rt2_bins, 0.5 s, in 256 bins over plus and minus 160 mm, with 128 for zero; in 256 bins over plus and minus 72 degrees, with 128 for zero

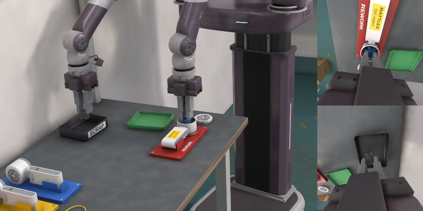R 606 -258 83, 1 1 -100, 18 -98 -1, 22. L 470 44 70, 1 0 -100, 17 -99 0, 13. Base. Camera 1692 901 750, -72 -57 -40, -59 80 -7

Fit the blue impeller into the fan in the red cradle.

0 128 128 128 128 128 128 255 127 128 115 128 128 128 221 128 128 128
